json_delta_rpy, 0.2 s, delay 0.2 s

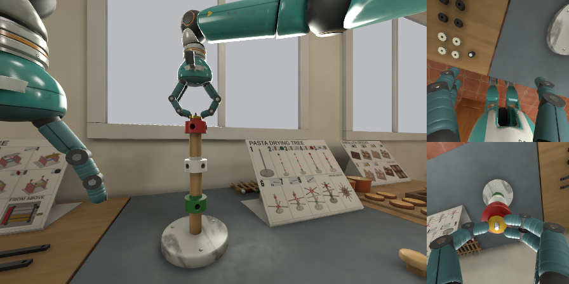R 530 -194 319, 0 0 -100, 49 87 -1, 22, tips 0 -22 131, 12 17 131, -12 17 131. L 418 64 192, 0 0 -100, 0 -100 0, 126, tips 0 75 145, 12 -74 147, -12 -74 147. Base. Head -31 0. Camera 186 -46 256, 86 -51 0, -51 -86 0

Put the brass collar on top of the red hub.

{"right": {"grip": 0.23, "thumb": {"thumb_x": 0.0, "thumb_y": -3.3, "thumb_z": -0.6}, "index": {"index_x": 0.0, "index_y": 4.1, "index_z": 0.1}, "middle": {"middle_x": 0.0, "middle_y": 3.6, "middle_z": 0.1}}}
